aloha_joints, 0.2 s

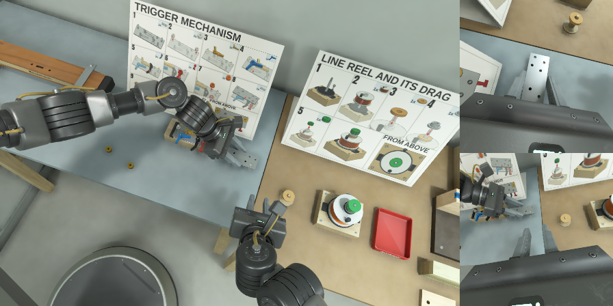R joints 73 56 -97 127 -26 -46 -77, 538 -221 146, 69 32 -65, 42 -91 0, 24. L joints 55 -5 -45 38 -53 -20 -156, 655 -92 23, 22 -63 -74, -94 -33 0, 41. Torso joints 829. Base. Camera 309 -231 843, 37 18 -91, 61 -79 9
[0.960, -0.080, -0.790, 0.670, -0.930, -0.355, -2.720, 0.38, 1.266, 0.985, -1.693, 2.211, -0.445, -0.806, -1.347, 0.21, 0.829, 0.000, 0.000, 0.000]

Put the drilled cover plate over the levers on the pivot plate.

[0.962, -0.075, -0.785, 0.693, -0.943, -0.368, -2.702, 0.28, 1.266, 0.985, -1.693, 2.211, -0.445, -0.807, -1.347, 0.21, 0.829, 0.000, 0.000, 0.000]
